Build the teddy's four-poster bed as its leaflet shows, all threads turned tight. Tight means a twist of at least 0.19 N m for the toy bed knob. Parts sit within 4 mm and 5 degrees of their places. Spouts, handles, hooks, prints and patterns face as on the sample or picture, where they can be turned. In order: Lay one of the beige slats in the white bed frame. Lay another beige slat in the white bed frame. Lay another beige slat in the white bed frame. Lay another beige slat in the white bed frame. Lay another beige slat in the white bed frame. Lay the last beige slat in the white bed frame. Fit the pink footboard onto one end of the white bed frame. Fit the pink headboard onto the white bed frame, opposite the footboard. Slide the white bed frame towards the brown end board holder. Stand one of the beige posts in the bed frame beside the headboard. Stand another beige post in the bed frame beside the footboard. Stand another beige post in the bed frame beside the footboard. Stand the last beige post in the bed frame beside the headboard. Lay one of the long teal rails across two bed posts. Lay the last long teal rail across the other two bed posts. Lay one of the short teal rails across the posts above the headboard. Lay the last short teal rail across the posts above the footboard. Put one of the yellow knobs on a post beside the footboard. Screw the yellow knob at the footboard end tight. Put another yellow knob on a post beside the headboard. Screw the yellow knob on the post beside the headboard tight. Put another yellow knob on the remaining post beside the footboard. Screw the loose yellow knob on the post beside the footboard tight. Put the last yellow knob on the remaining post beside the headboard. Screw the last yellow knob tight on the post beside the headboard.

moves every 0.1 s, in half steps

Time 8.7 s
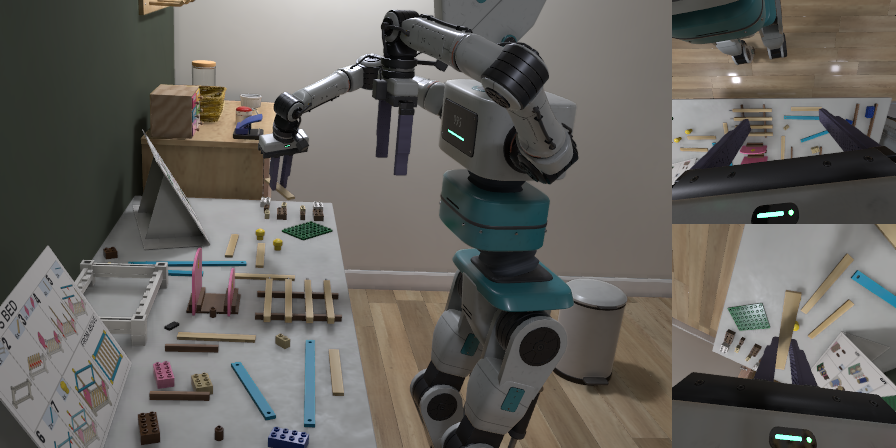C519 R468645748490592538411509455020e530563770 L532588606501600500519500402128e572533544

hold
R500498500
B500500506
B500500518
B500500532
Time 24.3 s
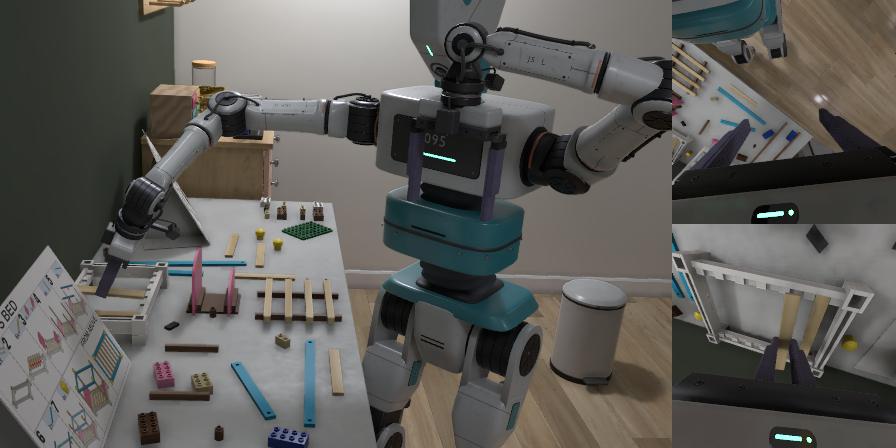C519 R382670615458589520503523403020e444577660 L551588538500600500577500437128e621533516

hold
R500502500
hold
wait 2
R500502500
R497506499499500498500
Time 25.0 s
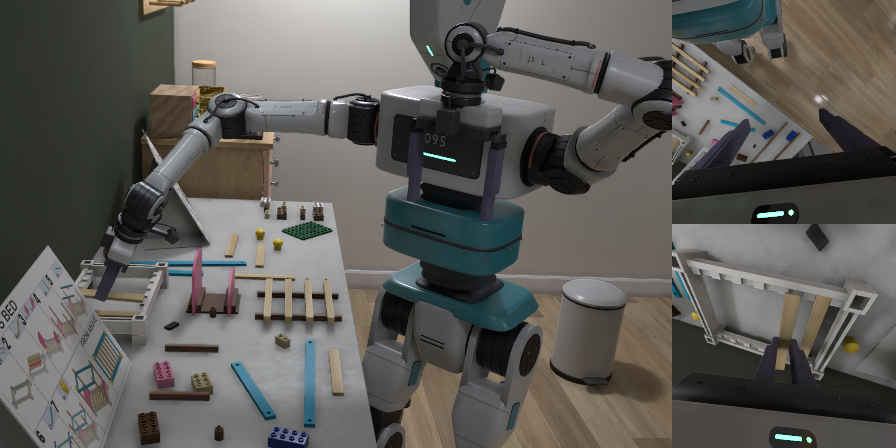C519 R381672615458588520503524403020e444578660 L551588538500600500577500437128e621533516

R496510500
R497512499
R500514500
R502512499
R503508501499500498500
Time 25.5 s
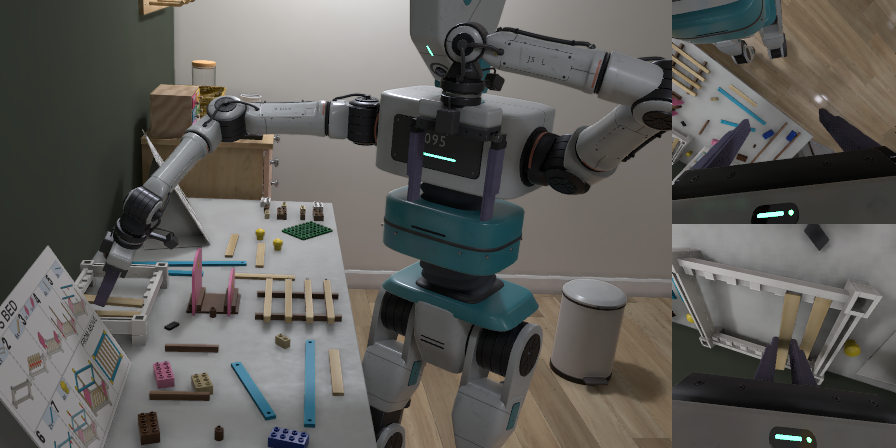C519 R381675615459589520503523403020e444580658 L551588538500600500577500437128e621533516

R503504501
R501504502500500496500
R500508500500500493500
R499508498501500490500
R502508499
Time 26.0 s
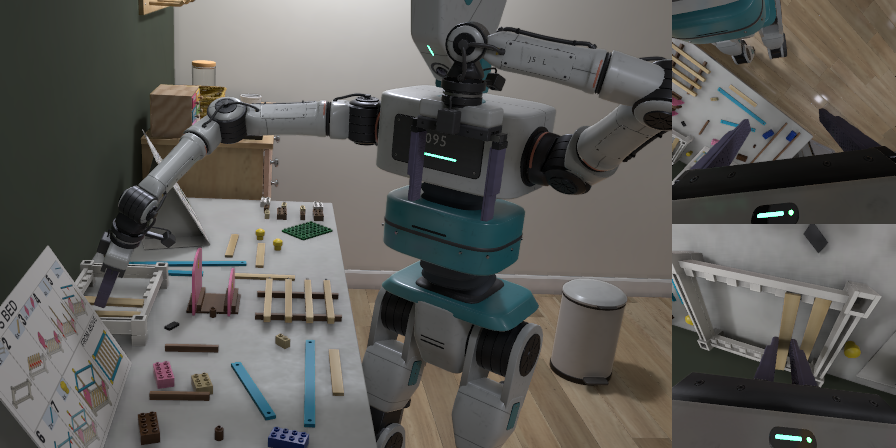C519 R381675615463591520504523403020e444580657 L551588538500600500577500437128e621533516

R501510497500498493500
hold
R501510497496498493500
R502512496490498495500
R502512496484498493500
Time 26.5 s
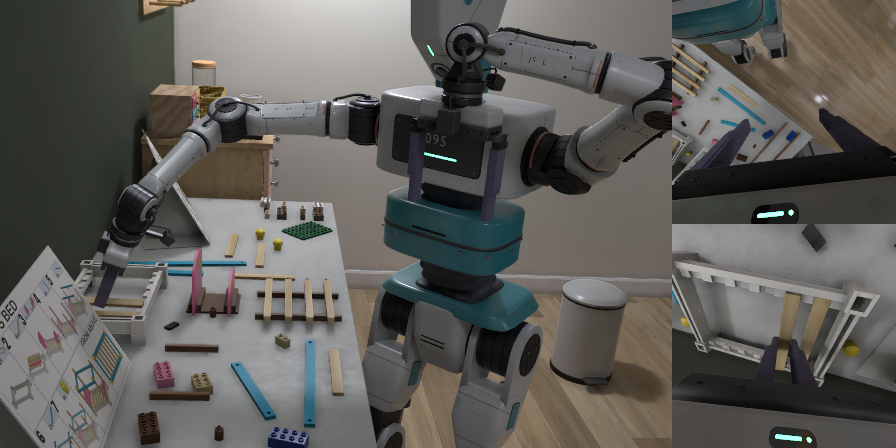C519 R381676615463591517504520402020e444580659 L551588538500600500577500437128e621533516

R502512496481498493500
R503514498480498494500
R502516499480498494500
R502514499481498493500
R503514501487498494500
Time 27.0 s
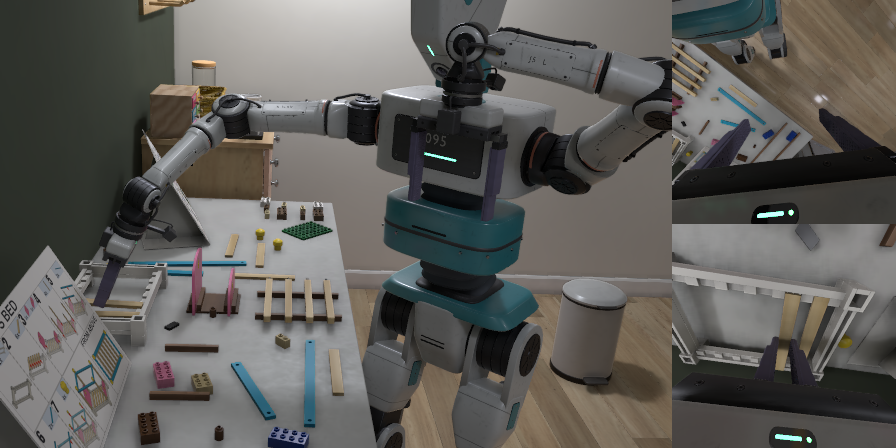C519 R381676615464593499504500400020e445580669 L551588538500600500577500437128e621533516

R504514500494498494500
hold
R504512500
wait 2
R504508500
R504502500
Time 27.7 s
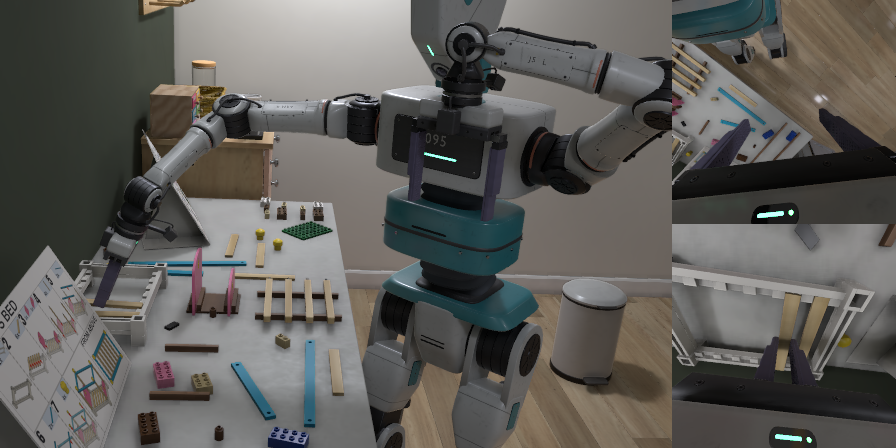C519 R381676615464593497505499400020e445580671 L551588538500600500577500437128e621533516

R504492500
R504480500502500496500
R500474500510500501500
R497480499518500506500
R498490501524500509500
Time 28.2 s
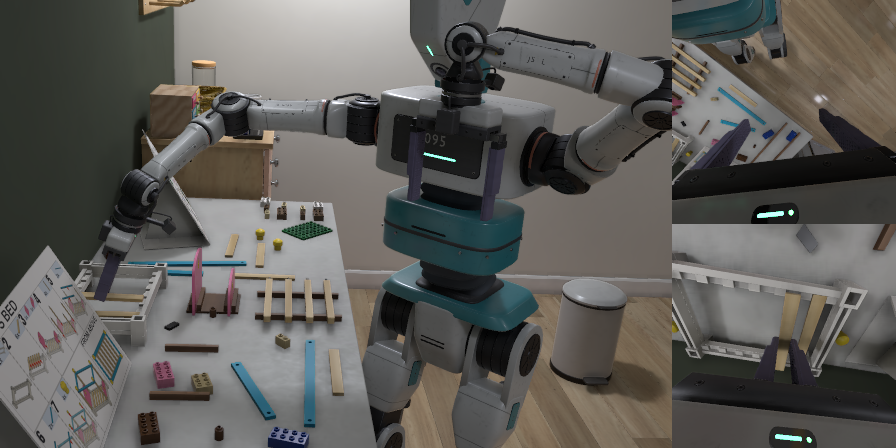C519 R381672615465594502505504400020e445579669 L551588538500600500577500437128e621533516

R498494501527502509500
R497494499524502509500
R498494501516500507500
R498498501507500503500
hold
